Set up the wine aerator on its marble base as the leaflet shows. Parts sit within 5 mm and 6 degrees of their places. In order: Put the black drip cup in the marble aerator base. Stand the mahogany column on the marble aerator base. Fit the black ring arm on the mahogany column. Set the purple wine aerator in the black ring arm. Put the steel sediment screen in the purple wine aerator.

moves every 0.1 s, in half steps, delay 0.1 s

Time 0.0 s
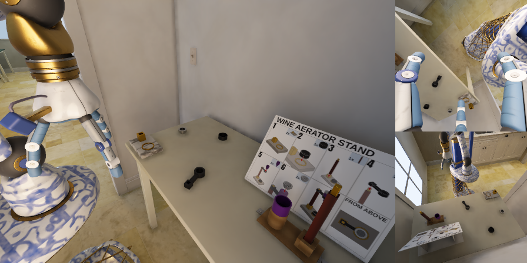C530 R445558318500600500413500549142t500418647i571541647m429541647e364504313

hold
R500494500
R500482500e500482500
R500468500e500464500
R500454500e500454500
R500444500e502456501
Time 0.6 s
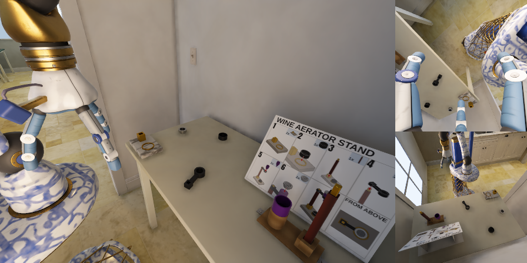C530 R445553318500600500413500549142t500418647i571541647m429541647e364500313

R500450500e502458501
R500456500e500458500
R500460500e500458500
R500458500e500458500
R500460500e500458500
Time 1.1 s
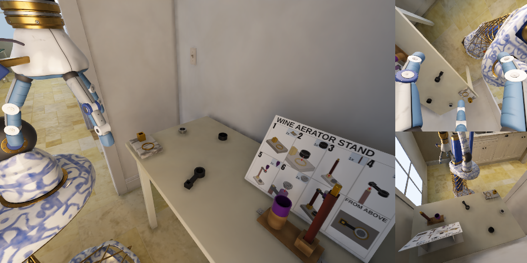C530 R445540318500600500413500549142t500418647i571541647m429541647e364489313

R500468500e498458499
R500482500e498470499
R500496500e500490500
hold
hold
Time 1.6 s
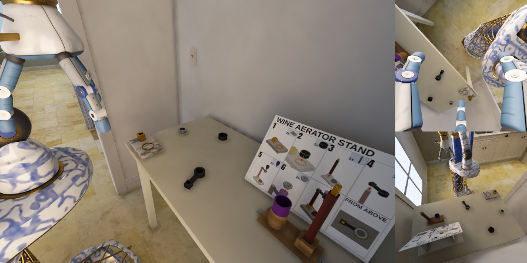C530 R445535318500600500413500549142t500418647i571541647m429541647e364481313

hold
hold
B503496500
B509488500
B516478500
B523469500
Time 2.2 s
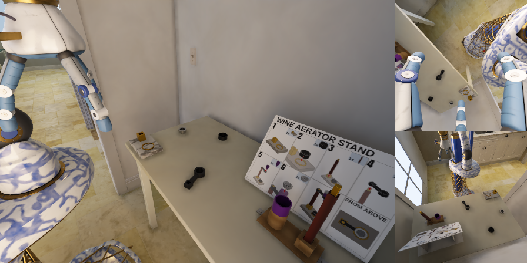C530 R447535318501600500413501549142t500418647i571541647m429541647e366481313

B529461500
B534454500
B537449500
B538447500
B539446500
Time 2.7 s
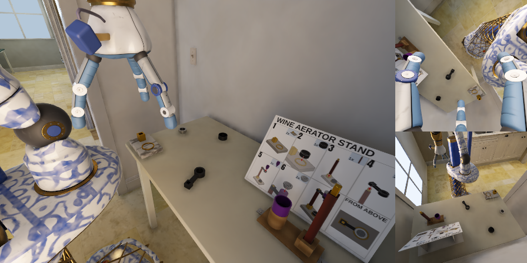C530 R474535321500600500413500549142t500418647i571541647m429541647e392481316

B539448500
B537450500
B533455500
B528462500
B522471500
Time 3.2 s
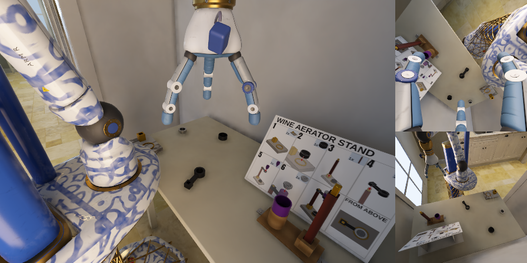C530 R507535325500600500413500549142t500418647i571541647m429541647e425481320

B515480500
B507490500
hold
hold
hold
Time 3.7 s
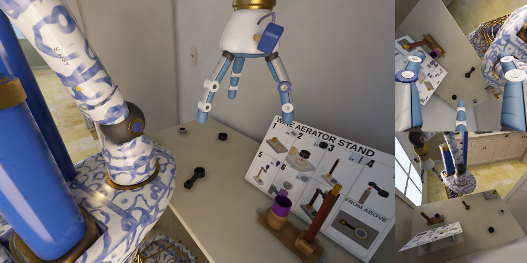C530 R518535326500600500413500549142t500418647i571541647m429541647e437481321

R502500501
hold
hold
R501496512t500504500i497498500m503498500
R504494526t500509500i492495500m508495500
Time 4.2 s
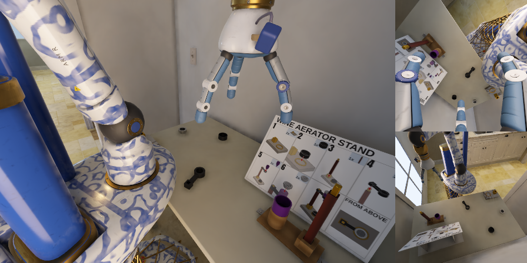C530 R518535326500600500413500549142t500418647i571541647m429541647e436481321

R507504547t500512500i490494500m510494500
R509518568t500510500i491495500m509495500
R512534585t500507500i491495500m509495500
R514544594t500505500i491495500m509495500
R514550599t500505500i491495500m509495500
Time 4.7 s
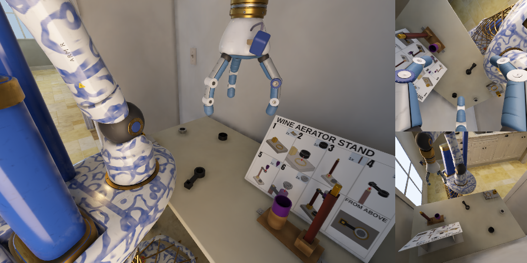C530 R520538340500600500413500549118t500433647i558533647m442533647e439479325

R512550598t500506500i491495500m509495500
R513552596t500507500i491495500m509495500
R515554597t500508500i491495500m509495500
R515554597t500508500i496498500m504498500
R513554596t500508500i496498500m504498500
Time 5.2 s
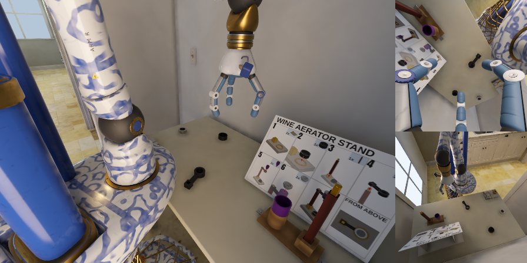C530 R523552366500600499413500549090t500442647i544526647m456526647e448475338

R513556596t500508500i496498500m504498500
R513558596t500499500i499499500m501499500
R514556594t500506499i488493498m512493498
R514558594t500502500i499499500m501499500
R516558595t500505500
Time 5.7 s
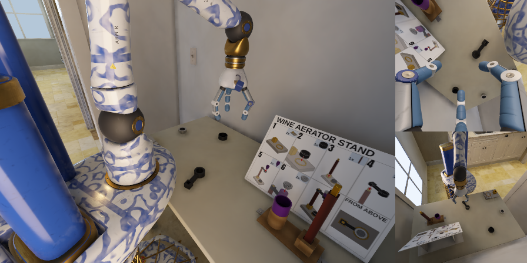C530 R526567391500600499413500549076t500450647i539522647m461522647e457474360

R516558595t500502500
R515558593i502501500m498501500
R514558594
R516558595
R516560595
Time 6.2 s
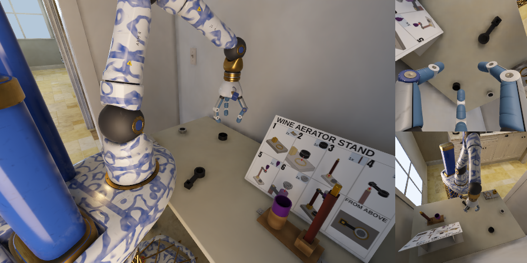C530 R530582415500600499413500549074t500455647i539522647m461522647e466481384

R517560593
R515560593
R515562593e524560573
R515562593
R515562593501500498500
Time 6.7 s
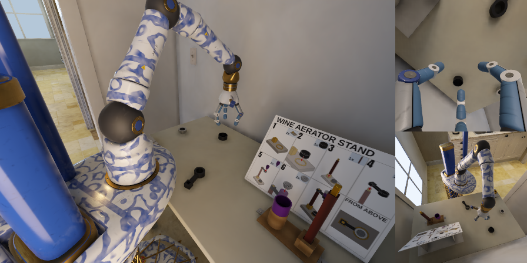C530 R533599440500600499413500549074t500455647i539522647m461522647e473495404

R515564593
R516566591
R515566588
R513562577
R511554562
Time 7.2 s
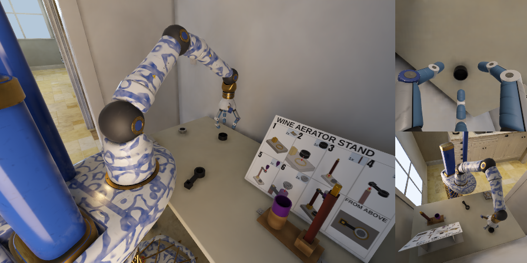C530 R537616463500600499413500549074t500455647i539522647m461522647e480515419

R509542544
R506530525
R504516511
hold
hold
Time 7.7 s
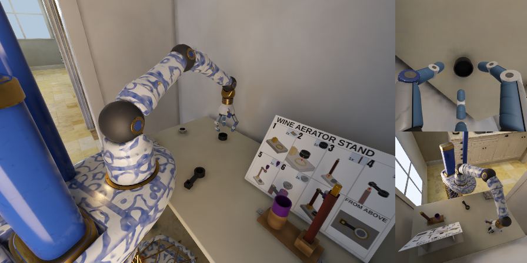C530 R538626473500600499413500549074t500455647i539522647m461522647e484528424

hold
hold
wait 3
R495510502
R492522503e493514510
R491536505
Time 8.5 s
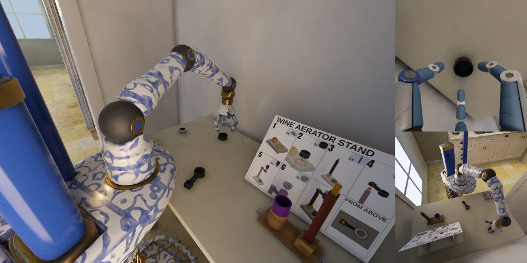C530 R538627474500600500413500549074t500455647i539522647m461522647e484528424

R494542504
R497542503
R499540502
R500532500
R501522498
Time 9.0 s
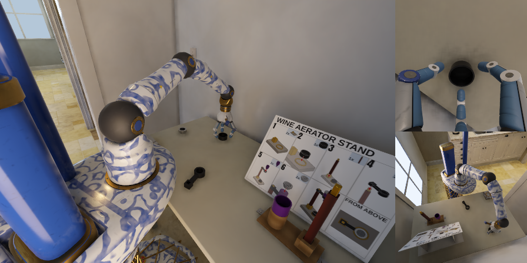C530 R537638474500600500413500549074t500455647i539522647m461522647e484534427

R501510498
R500504500
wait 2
Rt500503500i497499500m503499500
Rt500508500i493496500m508496500
Rt500512500i489494500m511494500
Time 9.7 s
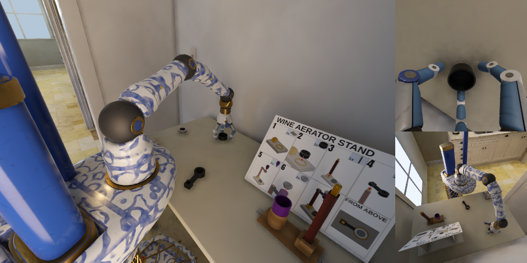C530 R537640474500600500413500549073t500456647i539522647m461522647e485536427

Rt500512500i489494500m511494500
Rt500503499i496498499m504497499
Rt500507498i490494497m510494497
Rt500513495i483490493m517490493
Rt500517494i480488491m521489491
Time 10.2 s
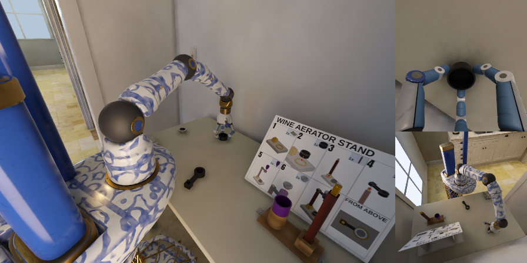C530 R537640474500600500413500549050t500467646i529517646m471516647e485536427

R500498500
R498484499500502500500t500515495i481489492
R493470497
R476464491500504500500
R454462485500508500500
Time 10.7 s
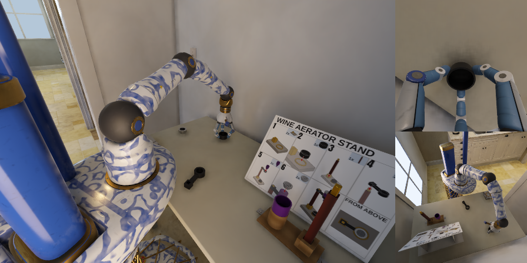C530 R536637474500600500413500550047t500468646i527516646m473516646e484534427

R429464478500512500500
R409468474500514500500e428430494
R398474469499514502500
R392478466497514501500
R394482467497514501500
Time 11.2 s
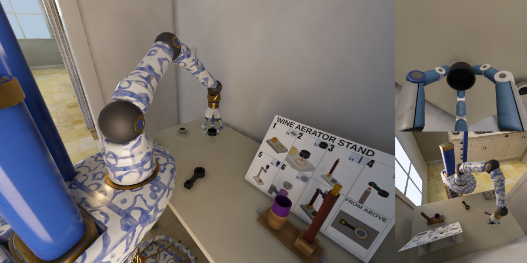C530 R517629469500600501419500559047t500468646i527516646m473516646e469516424

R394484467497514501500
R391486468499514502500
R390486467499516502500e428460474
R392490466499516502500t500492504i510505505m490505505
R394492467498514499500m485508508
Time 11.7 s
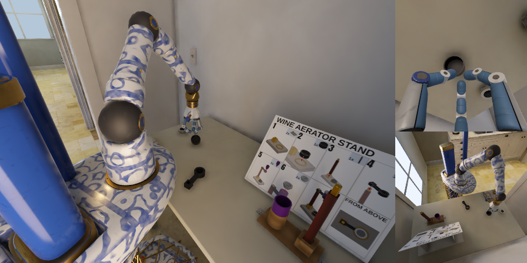C530 R489625460500600501428499569012t500482641i511506639m490506639e451503418

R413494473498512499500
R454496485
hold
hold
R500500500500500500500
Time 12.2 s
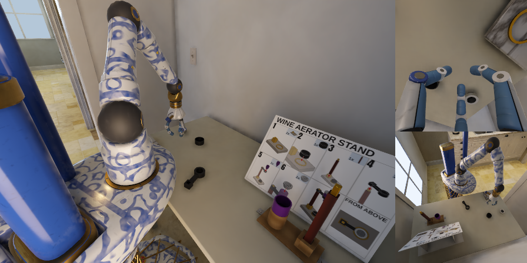C530 R472624454501600500434500575041t500471646i525514646m476514647e440498413

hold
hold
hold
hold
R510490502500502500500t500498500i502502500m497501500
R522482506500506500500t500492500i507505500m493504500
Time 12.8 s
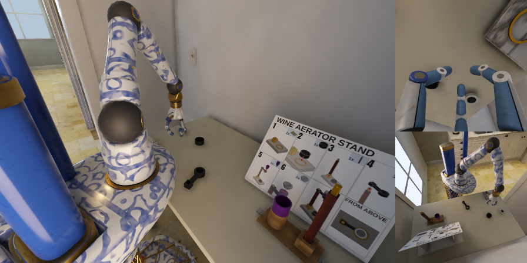C530 R472624455501600500434500575041t500471646i525514646m475514647e440498413

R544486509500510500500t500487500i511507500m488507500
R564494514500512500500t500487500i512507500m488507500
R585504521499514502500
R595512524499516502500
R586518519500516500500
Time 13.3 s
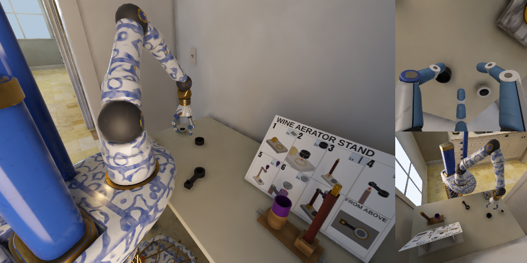C530 R485621458500600500440500580070t500457646i537522646m463522647e447500415

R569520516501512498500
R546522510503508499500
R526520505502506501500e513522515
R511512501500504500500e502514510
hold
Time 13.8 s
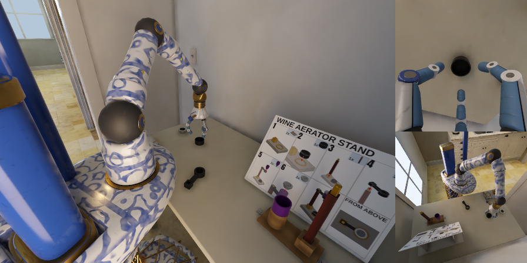C530 R501627461499600500449500586073t500456646i539523646m461522647e457509422

R500500500
hold
hold
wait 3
R498516499
R497534501
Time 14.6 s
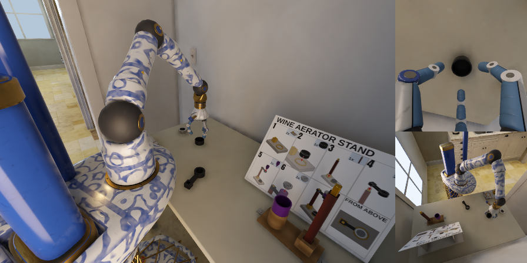C530 R501627461500600500449500586073t500456646i539523646m461522647e456509422

R499546502
R500548500
R501542498
R499532497
R500516500
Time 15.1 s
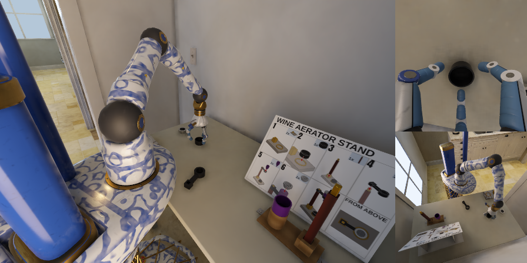C530 R501638461500600499449500586073t500456646i539523646m461522647e459516426

hold
R500500500
hold
Rt500503500i498499500m502499500
Rt500508500i493496500m507496500
Rt500512500i490494500m510494500
Rt500512500i490494500m511494500
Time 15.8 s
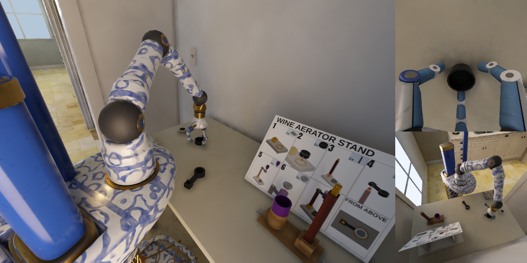C530 R501640461500600500449500586068t500459647i537522646m463521647e460517427

Rt500501500i498499500m502499500
Rt500506498i492495498m509495497
Rt500512496i484491494m516491494
Rt500517494i479488491m521488491
R500498500i480489492
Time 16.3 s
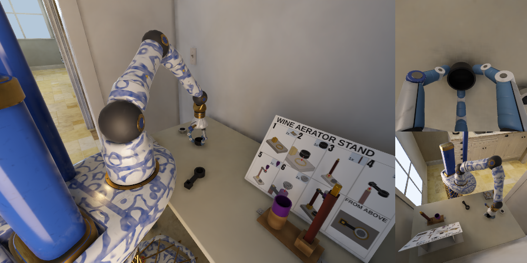C530 R501640461500600500449500586048t500468646i528516646m472516646e460517427

R498484499
R494470499
R477460494
R457456487e459460479
R432458480
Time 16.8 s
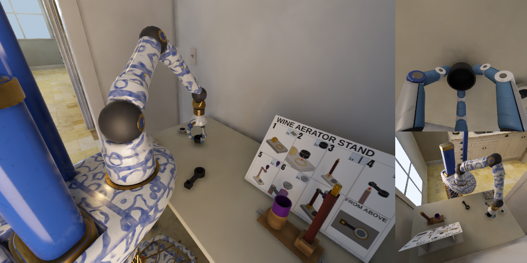C530 R499635461500600500449500586047t500469646i528516646m473516646e458513424

R411464474
R401470472500500500500
R399476471
R394480471
R396484472e436472462
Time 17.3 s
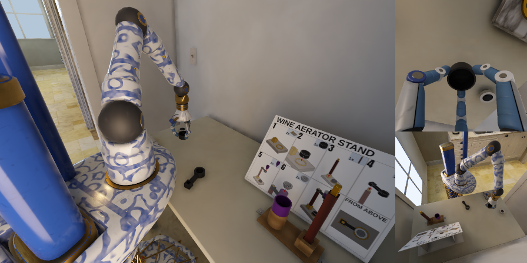C530 R477626455500600501450500586047t500469646i528516646m473516646e443500415

R394486471
R395490470
R395494470
R399500471
R411508474
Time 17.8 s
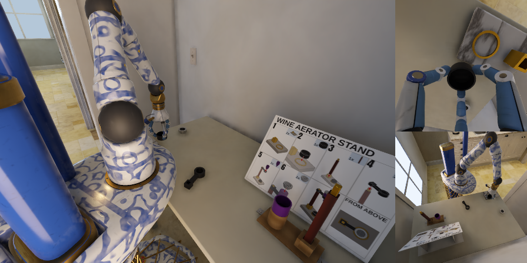C530 R449623447500600500450500586047t500469646i528516646m473516646e427494405

R428514480
R451520486
R475520493
R490514498i480490492m518488492
R498504499
